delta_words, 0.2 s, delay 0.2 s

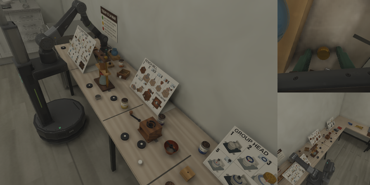R -318 967 1750, 0 100 0, -45 0 -89, 56. Base. Camera 982, 4 64 77, 100 -7 0

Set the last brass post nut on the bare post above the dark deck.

R left 1 away 2 close 40
